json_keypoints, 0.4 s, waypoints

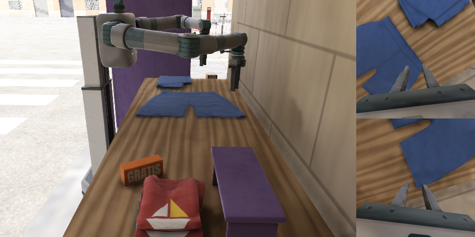R 720 -195 174, 0 0 -100, 46 89 0, 46. L 562 254 215, 0 0 -100, 44 90 0, 43. Base. Camera 472 -1667 593, -4 92 -38, 100 5 1
{"right": {"points": [720.3, -195.3, 294.0, 704.7, -224.4, 174.0, 734.9, -166.2, 173.9]}, "left": {"points": [562.0, 254.1, 335.1, 575.5, 282.2, 214.9, 547.6, 225.2, 215.2]}, "base": [0.0, 0.0, 0.000]}

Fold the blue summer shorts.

{"right": {"points": [749.5, -186.4, 237.8, 722.1, -204.9, 117.9, 776.6, -168.5, 117.7]}, "left": {"points": [612.0, 248.0, 261.2, 637.3, 266.3, 141.1, 586.1, 228.8, 141.3]}, "base": [0.0, 0.1, 0.000]}
